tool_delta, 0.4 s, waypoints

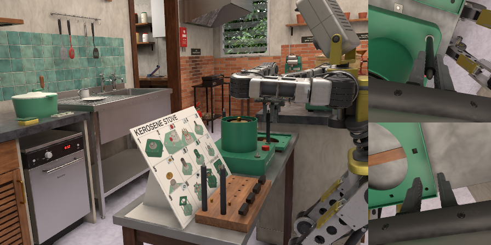R 468 339 1635, 0 100 0, 45 0 89, 26. L 352 269 1339, 0 100 0, 91 0 -41, 15. Base. Camera 1207, -1 20 98, 100 4 0

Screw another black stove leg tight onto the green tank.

R500500500 L500500500500500406515 B500500500
